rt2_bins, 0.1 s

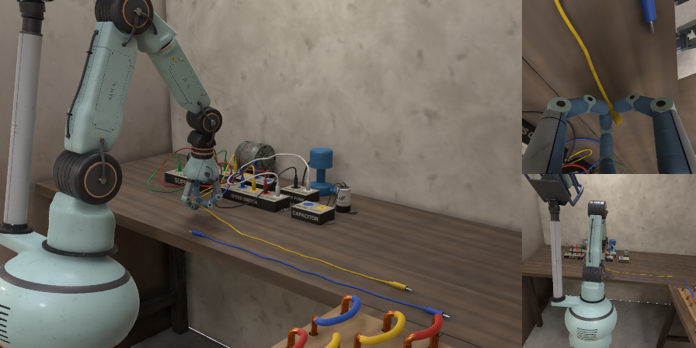R 305 6 34, -1 11 -99, -57 82 10, 6, tips 0 -9 130, 12 8 132, -10 0 131. Base. Camera -757 -1166 560, 72 64 -26, 66 -75 -1

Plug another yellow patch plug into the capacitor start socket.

0 132 119 140 123 130 130 255 128 128 128 128 128 128 128 128 128 128 128 128
